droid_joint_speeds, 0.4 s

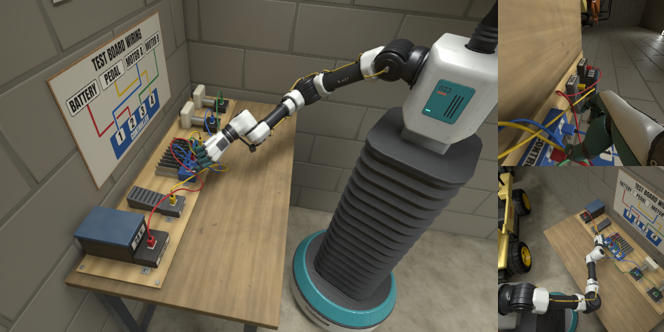R joints -11 53 88 13 -19 -18, 470 -596 97, 43 -66 -61, 86 50 7, 47, tips 17 2 123, 15 84 125, 6 44 74, -10 41 64, -22 39 59. Torso joints 427. Base. Camera 946 -5 782, -58 -44 -68, -64 77 6

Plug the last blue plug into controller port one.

[0.09, -0.05, 0.63, -0.11, -0.69, 0.08, 0.59, -0.003, 0.026, 0.003, 0.000, 0.000, 0.000, 0.000, 0.000, 0.000, 0.000, -0.003, 0.003, 0.000, 0.000, 0.000, 0.000, 0.000, 0.000, 0.000]
